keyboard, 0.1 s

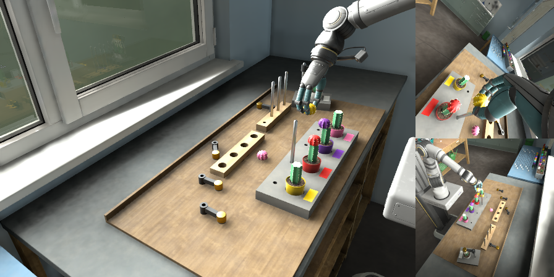R 244 393 788, 1 100 0, -78 1 -63, 26, tips 12 20 104, 20 59 105, 5 59 105. Base. Camera 615, -3 52 86, 100 5 0

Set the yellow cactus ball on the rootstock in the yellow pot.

> a9 f6 s20 i1 q2 x15
